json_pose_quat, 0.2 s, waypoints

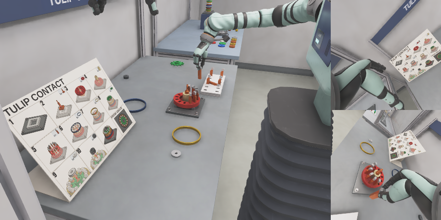R 428 -377 163, -5 -7 -100, 57 82 -9, 0, tips 13 31 105, 14 48 105, 6 37 53. L 467 276 500, 0 0 -100, -99 -14 0, 81, tips 13 10 103, 18 -89 104, 3 -89 105. Base. Camera 266 684 563, 25 -82 -51, -95 -30 1
{"right": {"position": [0.428, -0.377, 0.163], "rotation": [0.012, -0.301, -0.953, 0.043], "gripper": 0.000, "thumb": [0.013, 0.031, 0.105], "index": [0.014, 0.048, 0.105], "middle": [0.006, 0.037, 0.053]}, "left": {"position": [0.467, 0.276, 0.500], "rotation": [0.001, -0.754, 0.657, 0.000], "gripper": 0.081, "thumb": [0.013, 0.010, 0.103], "index": [0.018, -0.089, 0.104], "middle": [0.003, -0.089, 0.105]}, "base": [0.000, 0.000, 0.000]}

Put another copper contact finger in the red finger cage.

{"right": {"position": [0.466, -0.336, 0.168], "rotation": [0.006, -0.417, -0.909, 0.016], "thumb": [0.014, 0.042, 0.101], "index": [0.015, 0.039, 0.102], "middle": [0.006, 0.038, 0.053]}, "left": {"position": [0.466, 0.277, 0.500]}}
